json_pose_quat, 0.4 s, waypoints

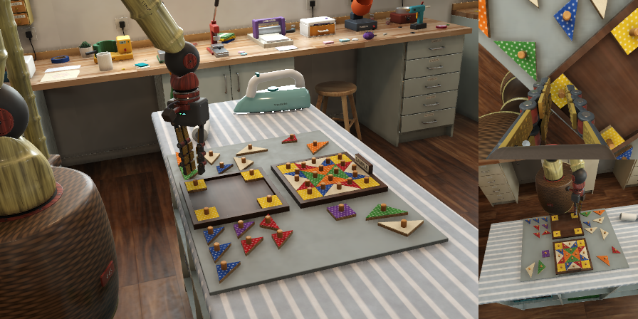R 341 285 70, 0 -1 -100, 96 -27 0, 23. Base. Camera 684 -797 597, -19 89 -42, 98 17 -7
{"arm": {"position": [0.341, 0.285, 0.070], "rotation": [0.003, 0.795, 0.606, -0.001], "gripper": 0.023}, "base": [0.000, 0.000, 0.000]}

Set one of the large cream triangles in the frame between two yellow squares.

{"arm": {"position": [0.340, 0.438, 0.068], "rotation": [0.005, 0.793, 0.609, -0.003]}}
